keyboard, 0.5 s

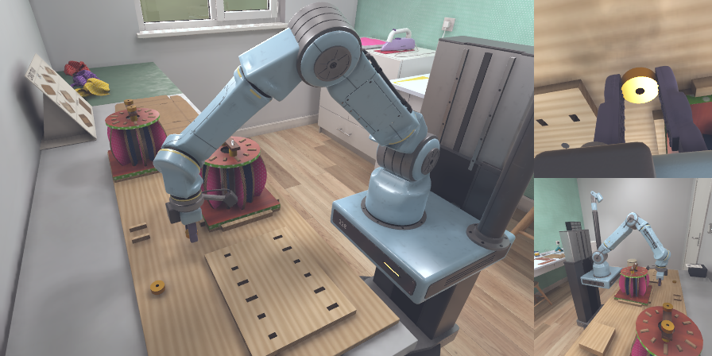R -167 492 551, 0 100 0, -45 0 89, 24. Base. Camera 540, 0 53 85, 100 0 0

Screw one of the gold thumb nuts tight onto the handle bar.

> d15 r113 w50 q20 x4
